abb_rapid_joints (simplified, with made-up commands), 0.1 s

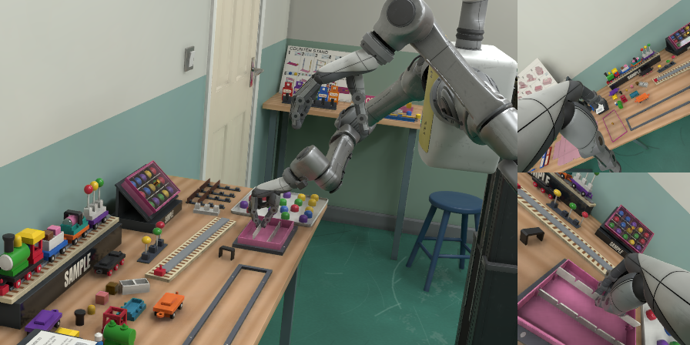R joints 35 44 -81 116 -1 -78 96, 530 -143 45, 7 -1 -100, 99 -7 7, 0, tips 18 45 134, 26 58 135, 7 58 135, -11 47 60. L joints -28 77 71 133 96 -95 26, 349 541 505, 0 0 -100, -100 0 0, 104, tips 9 10 133, 25 -112 135, 6 -113 135, -11 -113 131. Torso joints 835. Base. Camera 324 1904 802, 11 -95 -28, -99 -13 8
T_ROB_R: MoveAbsJ [35.3,44.4,-80.6,115.8,-1.0,-78.1,95.7], v10, fine, tool0;
T_ROB_R: g_MoveTo 0.0;
T_ROB_R: Set_thumb [17.6,44.8,134.0];
T_ROB_R: Set_index [25.7,58.0,135.4];
T_ROB_R: Set_middle [7.0,57.7,134.9];
T_ROB_R: Set_ring [-10.7,47.1,59.9];
T_ROB_L: MoveAbsJ [-28.2,76.8,70.7,132.9,95.6,-95.4,26.2], v10, fine, tool0;
T_ROB_L: g_MoveTo 103.7;
T_ROB_L: Set_thumb [8.8,9.9,133.1];
T_ROB_L: Set_index [24.9,-112.5,134.8];
T_ROB_L: Set_middle [6.5,-112.6,135.3];
T_ROB_L: Set_ring [-11.4,-113.3,131.3];
Set_torso [834.7];
Set_base [0.0,0.0,0.0];

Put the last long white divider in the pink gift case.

T_ROB_R: MoveAbsJ [34.7,44.2,-80.7,114.8,-1.8,-77.0,96.0], v40, fine, tool0;
T_ROB_R: Set_thumb [17.6,59.8,128.0];
T_ROB_R: Set_index [23.8,49.9,132.5];
T_ROB_R: Set_middle [5.8,50.4,131.1];
T_ROB_R: Set_ring [-10.7,47.2,59.9];
Set_base [0.0,0.1,0.0];
